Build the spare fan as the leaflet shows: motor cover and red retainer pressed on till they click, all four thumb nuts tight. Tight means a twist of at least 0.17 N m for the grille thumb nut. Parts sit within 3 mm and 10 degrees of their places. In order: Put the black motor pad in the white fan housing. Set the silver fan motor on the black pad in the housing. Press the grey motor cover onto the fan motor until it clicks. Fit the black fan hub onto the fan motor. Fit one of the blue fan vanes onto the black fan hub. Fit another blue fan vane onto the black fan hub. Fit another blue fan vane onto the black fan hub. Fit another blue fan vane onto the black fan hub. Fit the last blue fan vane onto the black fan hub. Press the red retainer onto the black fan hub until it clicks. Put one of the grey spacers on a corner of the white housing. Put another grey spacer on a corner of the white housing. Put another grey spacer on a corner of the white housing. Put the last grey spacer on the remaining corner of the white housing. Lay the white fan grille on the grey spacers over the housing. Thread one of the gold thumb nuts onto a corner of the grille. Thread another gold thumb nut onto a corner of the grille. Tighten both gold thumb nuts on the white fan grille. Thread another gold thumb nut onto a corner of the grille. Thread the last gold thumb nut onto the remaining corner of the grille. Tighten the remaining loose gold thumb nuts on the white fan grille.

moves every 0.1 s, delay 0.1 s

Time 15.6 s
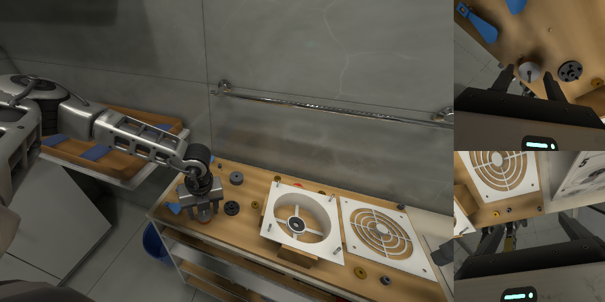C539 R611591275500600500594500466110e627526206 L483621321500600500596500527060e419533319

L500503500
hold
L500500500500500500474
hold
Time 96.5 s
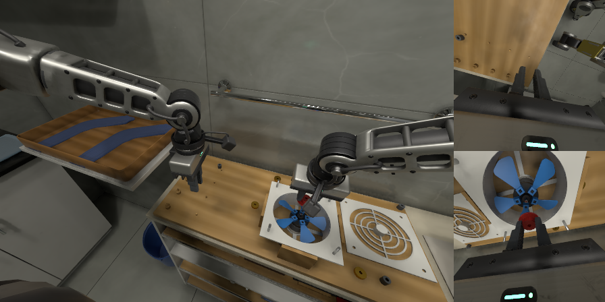C539 R554603320509597524406500535024e596511269 L480591324500600500476500403018e414511312

R496508494e504510501
R499506499
R500502500
hold
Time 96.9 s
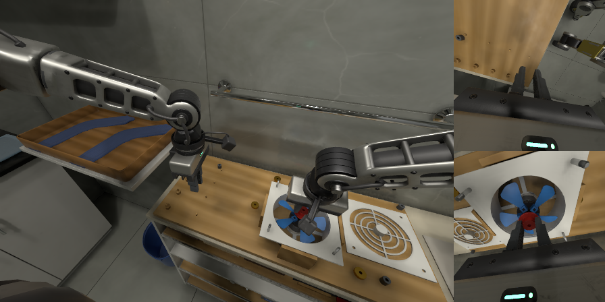C539 R551606315509597524406500535024e597514269 L480591324500600500476500403018e414511312

hold
R500501501
R500503502
R500506501
R500508501
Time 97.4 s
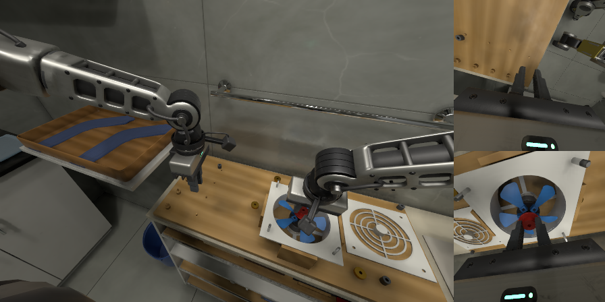C539 R551607315509597524406500535024e597515269 L480591324500600500476500403018e414511312

R500506500
hold
R500504500
hold
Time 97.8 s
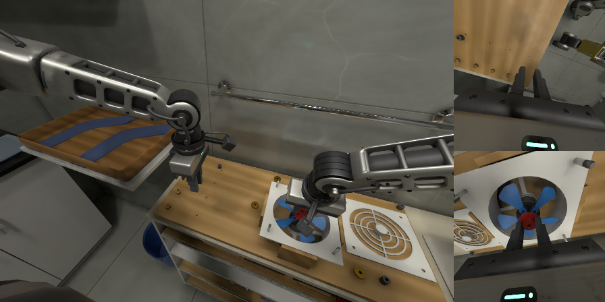C539 R551608316509597524406500535024e597516270 L480591324500600500476500403018e414511312

R500505500
R500509500
R501514500
R501519500
R501523500
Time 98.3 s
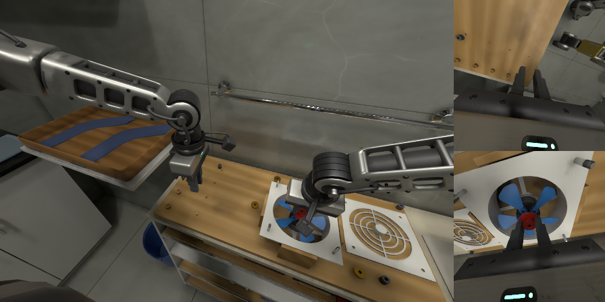C539 R552608316510596525406501535024e597516271 L480591324500600500476500403018e414511313

R500517502500500501500
hold
R501510501
R501505501
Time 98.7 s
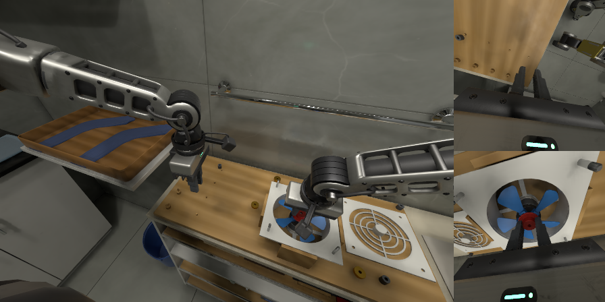C539 R552611316510596525406501535024e597517271 L480591324500600500476500403018e414511313

R501501501
R500497501
hold
R500497501
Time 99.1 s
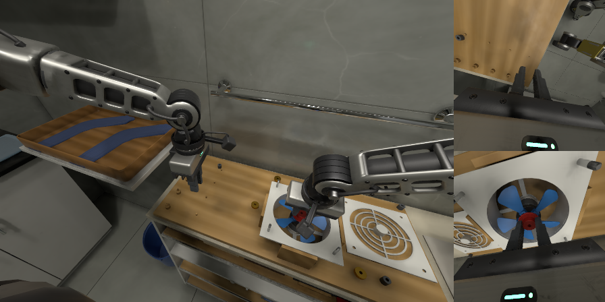C539 R551610315509597524406500535024e597517270 L480591324500600500476500403018e414511312

hold
hold
R500496500
R500495500
hold
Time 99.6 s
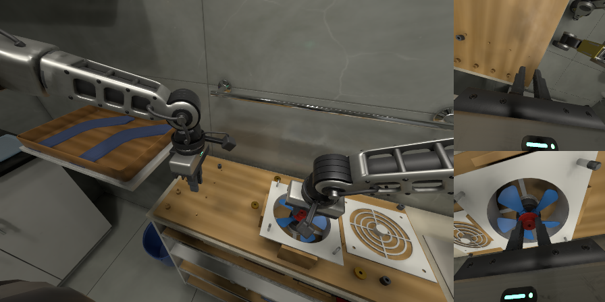C539 R551610315509597524406500535024e597517270 L480591324500600500476500403018e414511312

hold
hold
R500501500
R500503500500500500513
R500503500
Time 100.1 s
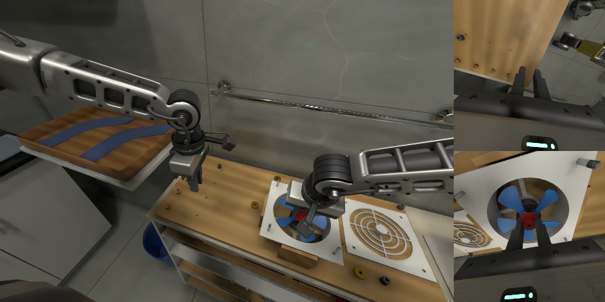C539 R551610316509597524406500535024e597517270 L480591324500600500476500403018e414511312

hold
hold
R500499499
R500494499
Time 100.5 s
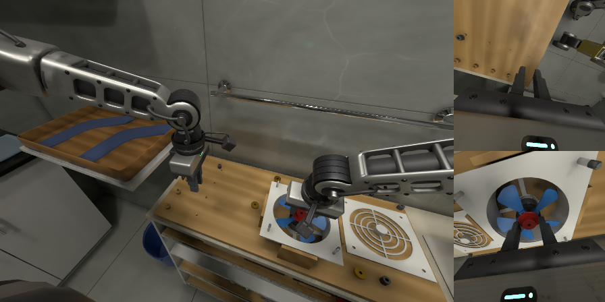C539 R551610316509597524406500535037e597517270 L480591324500600500476500403018e414511312

R502488499500500500494
R510486492499500500500
R519487483497500501500e517487481
R529492474495500502500e527496472
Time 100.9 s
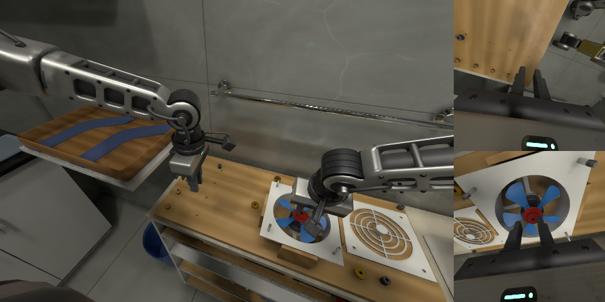C539 R554605313509597523406500535031e600515267 L480591324500600500476500403018e414511312

R535496469494500502500e536507463
R536500468494500502500e536514460
R536503471494500502500e531516460
R536510472493500502500e526521462
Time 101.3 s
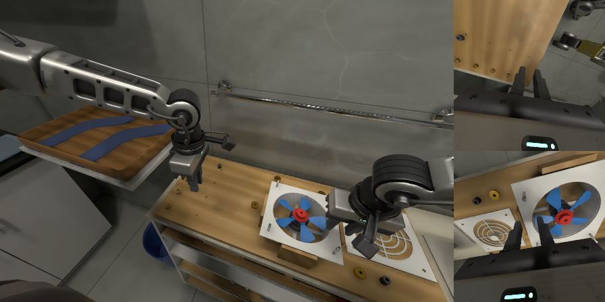C539 R569604300505599515406500535031e613516252 L480591324500600500476500403018e414511312

R536517472492500502500e522522463
R537520472493500502500e517520464
R536521472494500502500e515520462
R531520475495500502500e510517469
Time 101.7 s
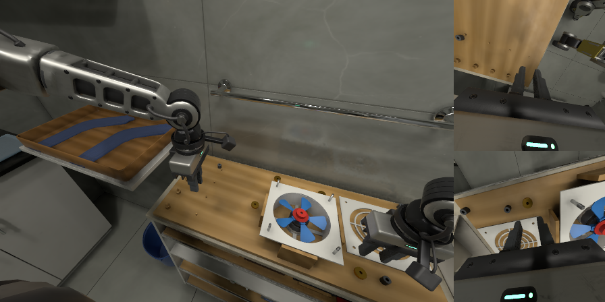C539 R585611288502600505406500534031e623525236 L480591324500600500476500403018e414511312

R525517480496500501500
R514513489
R504510497
R500506500
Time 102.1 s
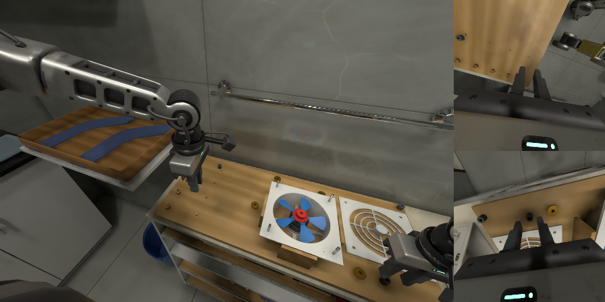C539 R594618281500600500406500534031e627530225 L480591324500600500476500403018e414511312

hold
hold
hold
R500507501
R500514501e500511503
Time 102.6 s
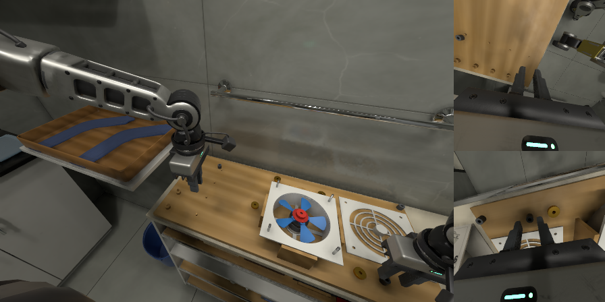C539 R594619281500600500406500534031e627531226 L480591324500600500476500403018e414511312

R500516500e500513503 Le499502500
R500513500
R499508501
hold
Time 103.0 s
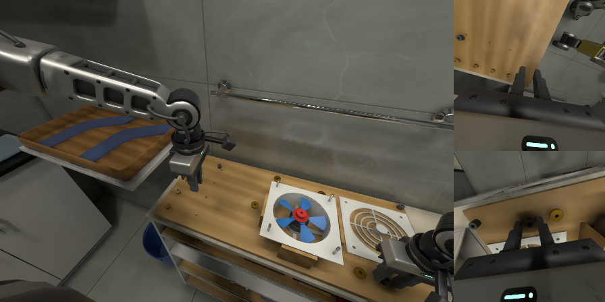C539 R594625281500600500406500534031e626535227 L480591324500600500476500403018e413512312

R500500500
R500499500500500500482
hold
R500500500
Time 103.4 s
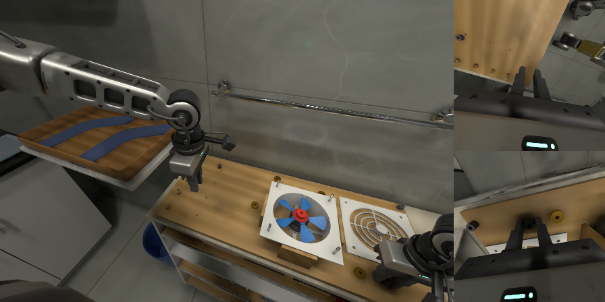C539 R594625281500600500406500534015e626535228 L480591324500600500476500403018e414512312

hold
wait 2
R500496500
R498491501
R490482507
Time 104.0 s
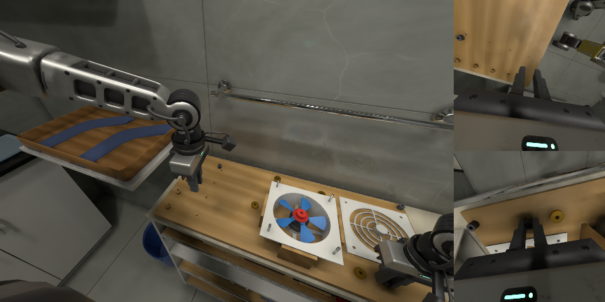C539 R594625281500600500406500534015e626535227 L480591324500600500476500403018e414512312

R480475513
R470470519
R463469522
R459470523e486485537
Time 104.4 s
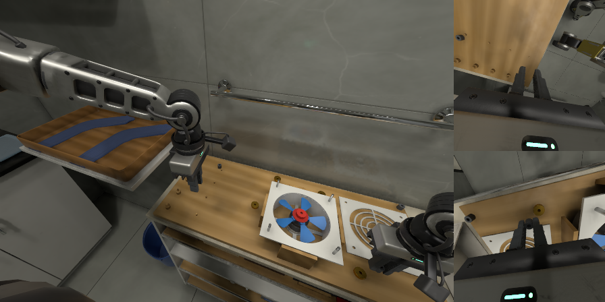C539 R586615286500600500406500534015e625532233 L480591324500600500476500403018e414512312

R457472522e482485539
R454474520e479487539
R451478516e476490538
R448485511e472492538
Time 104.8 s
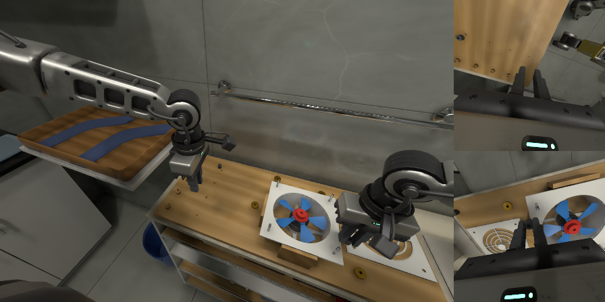C539 R567602296501600500406501534015e617526249 L480591324500600500476500403018e414512312

R446492508e468495538
R445495509
R446498511
R452500511500500501500
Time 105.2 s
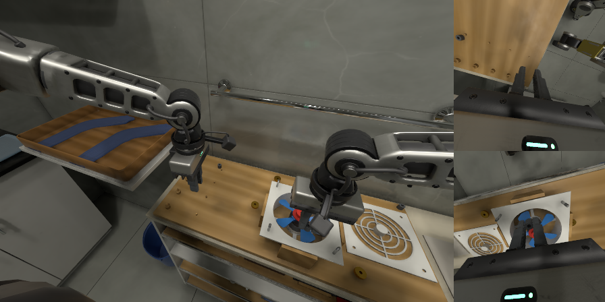C539 R543597300501600500406501534015e603523266 L480591324500600500476500403018e414512312

R461502509
R478505505
R493507502
hold
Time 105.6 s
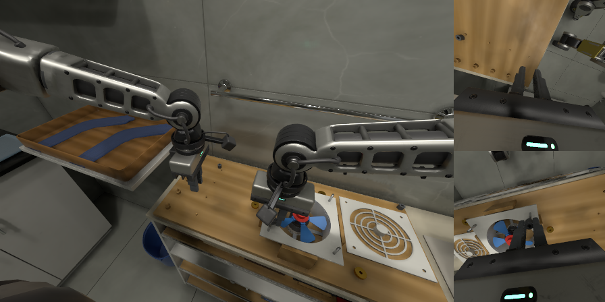C539 R527598304501600499406501534015e591525276 L480591324500600500476500403018e414512312

R501502500
hold
hold
R501501500
R501502501
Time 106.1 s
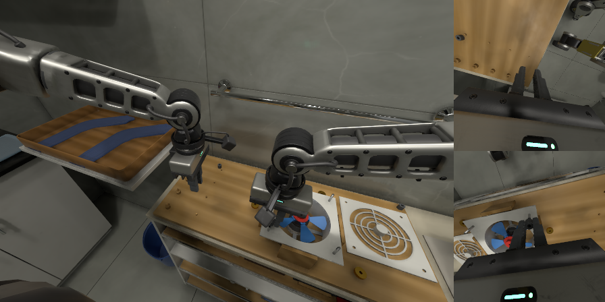C539 R527600304500600500406500534015e590525276 L480591324500600500476500403018e414512312

R500504501
R500505500
R500505500
R500505500
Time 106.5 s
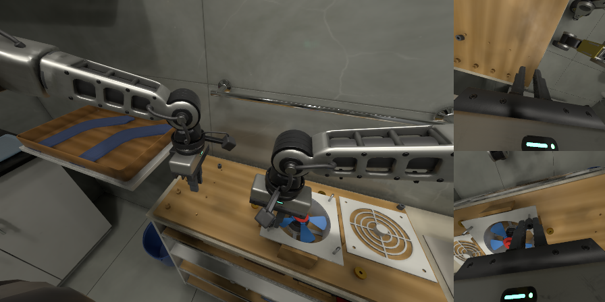C539 R527601304500600500406500534015e590526276 L480591324500600500476500403018e414512312

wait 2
R500500500
hold
R500501500
R500507500
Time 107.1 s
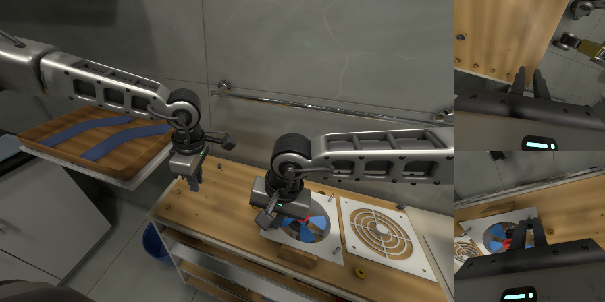C539 R527602304500600500406500534015e590527276 L480591324500600500476500403018e414512312

R500514500
R500516500
R500515500500500500509
R500509499
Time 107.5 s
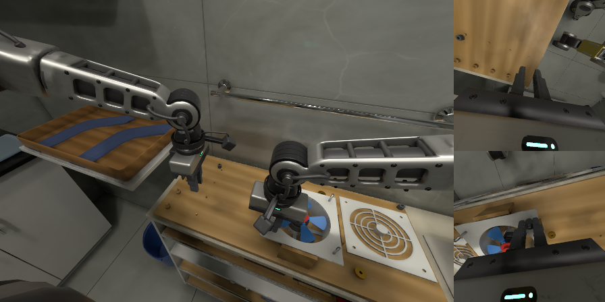C539 R527607304500600500406500534015e590530277 L480591324500600500476500403018e413512312

hold
hold
hold
hold
R500495501 L502505512500500498513
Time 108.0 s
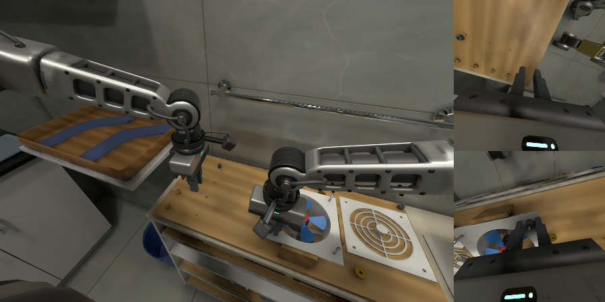C539 R527610304500600500406500534024e590531277 L480591324500600500476500403018e414512312

R500489501 L505511524500500497500
R500483500 L507517535499500495500
R502480499500500500506 L509520542498500492500
R512479494 L510523545498500491500
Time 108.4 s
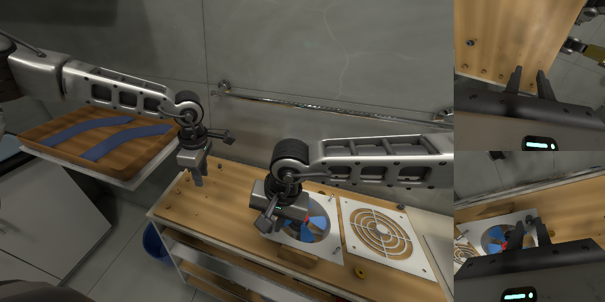C539 R527604304500600500406500534024e590529277 L483597336506600498476500403031e415515314

R525479488e524483483 L512525544498500490500e514519510
R538486482 L513524544498500490500
R546493478 L512522546498500490500
R550499476 L511521547498500490500
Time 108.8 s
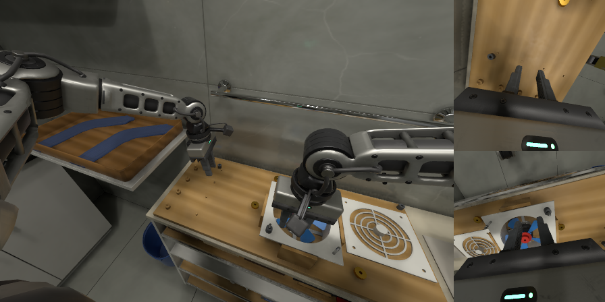C539 R540597298500600500406500535030e600523269 L488607355520598494476499403031e421524319

R550502477 L510519546499499491500
R550505477 L509517541500499493500
R550507477e529502451 L508515533500500495500
R550510478 L504513518500500497500
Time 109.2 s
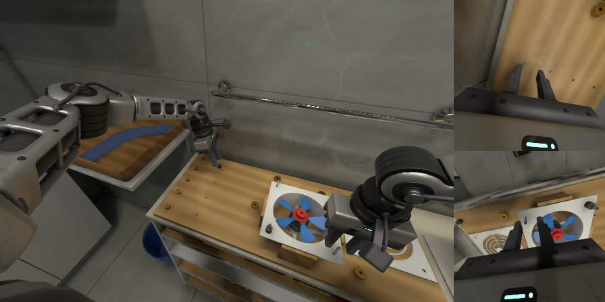C539 R562598288500600500406500534030e617524250 L492615374532595492477500403031e433537323

R550512480 L502510506
R550515480 L500505501
R549518482
R549519483
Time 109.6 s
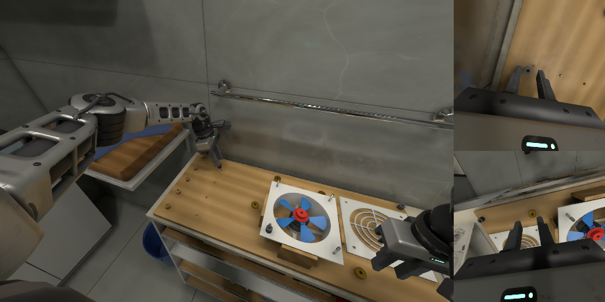C539 R584604279499600500406499534030e626527227 L493618377533594492477500403031e439542324

R549518483
R550517482e500507464
R549517482e498504469
R543516484
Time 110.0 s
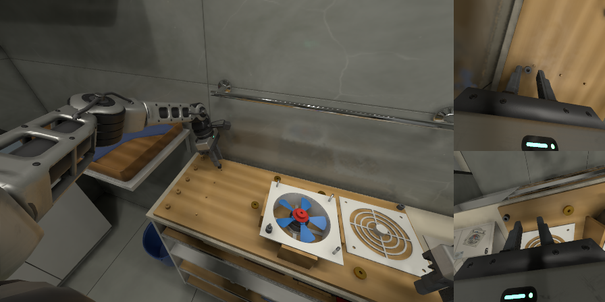C539 R605612272499600500406499535030e628532209 L493618377533594492477500403031e438542324

R535515488500500499500
R520512493
R506509497
R500505500
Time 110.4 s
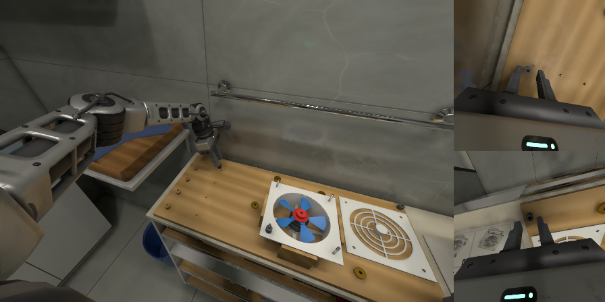C539 R617618267500600500406500534030e627533202 L493619377533594492477500403031e438542324

hold
hold
hold
R499507501 L501507501
R499514501 L502514502
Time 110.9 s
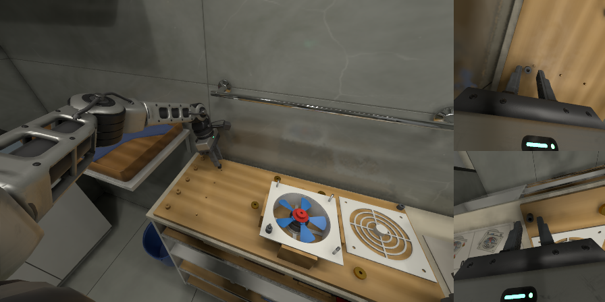C539 R617619267500600500406500534030e627534202 L493619377533594492477500403031e438542324

R500516501 L502516501
R500514500 L501513501
R500508499 L500508500
R500503500
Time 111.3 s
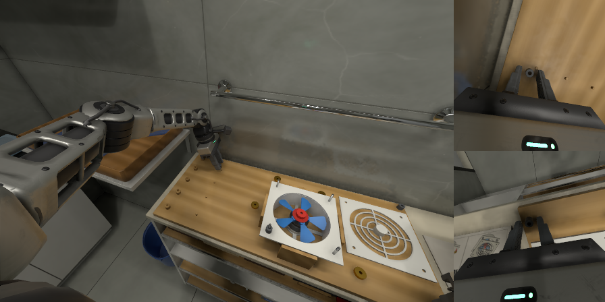C539 R617625267500600500406500535030e628535205 L493624377533594492477500403031e442546323

hold
R500500500500500500482 L499500500500500500482
hold
L500500500
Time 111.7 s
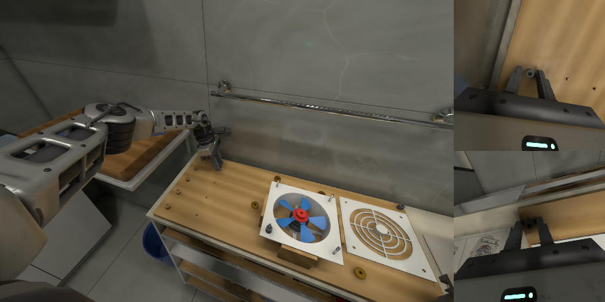C539 R617626268500600500406500535016e628535206 L493625377533594492477500403029e442546323

hold
hold
hold
R500496500
R497491501
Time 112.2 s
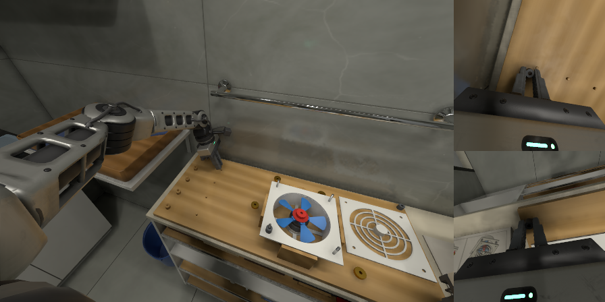C539 R617625267500600500406500535015e628535206 L493625377533594492477500403015e442546323

R487485506
R475480511
R464475516
R458472519
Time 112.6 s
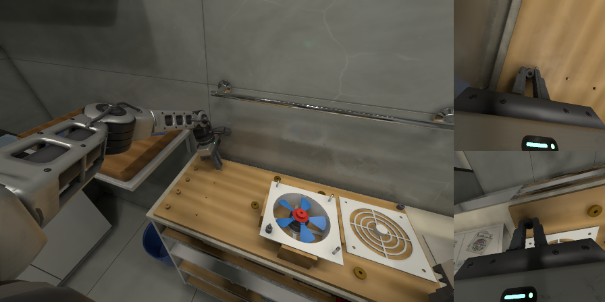C539 R609618271500600500406500535015e628534207 L493625377533594492477500403015e442546323

R458470520
R459469520
R457471521
R455475521
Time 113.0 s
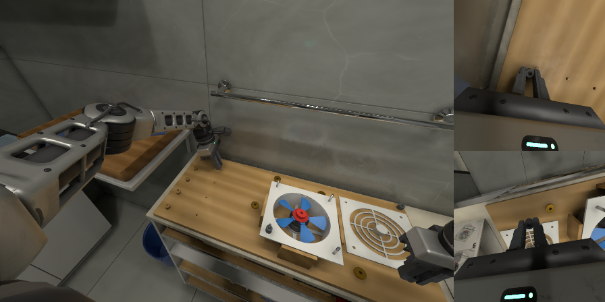C539 R591605279501600500406501535015e628530218 L493625377533594492477500403015e442546323

R452483521
R451489521
R455495518e483492544
R463500514
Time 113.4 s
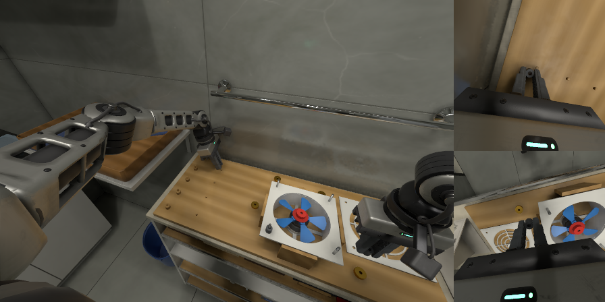C539 R570598288501600500406501534015e623527238 L493625377533594492477500403015e442546323

R479504508
R493507502
R500505500
hold
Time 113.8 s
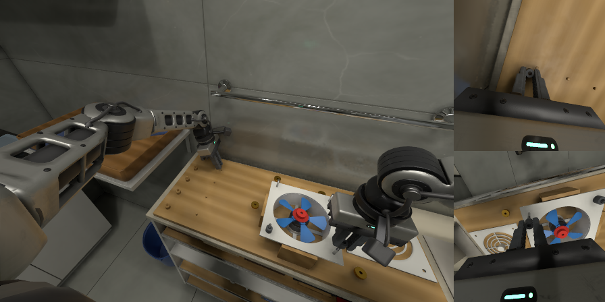C539 R562600291500600500406501535015e618526249 L493625377533594492477500403015e442546323

hold
hold
R500501500
R500502500
R500504500
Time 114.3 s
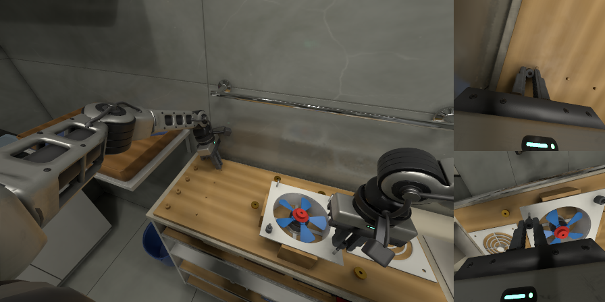C539 R563600291500600500406500535015e618526249 L493625377533594492477500403015e442546323

R500505500
R500506500
R500506500
hold
